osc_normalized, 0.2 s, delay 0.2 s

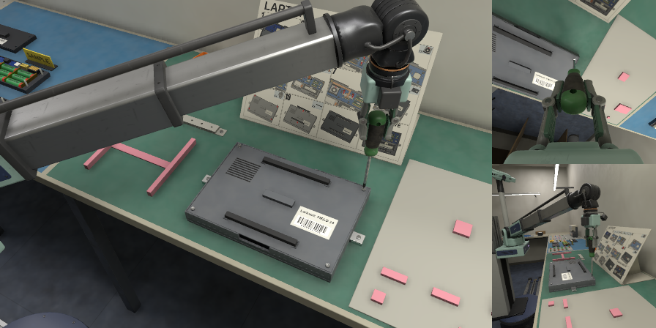R 595 -738 208, 0 0 -100, 45 -89 0, 31. Base. Camera -59 -847 820, 58 35 -74, 46 -88 -6

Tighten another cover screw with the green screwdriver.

[-0.006, 0.000, 0.001, 0.000, -0.001, 0.701, 0.55, 0.000, 0.000, 0.000]
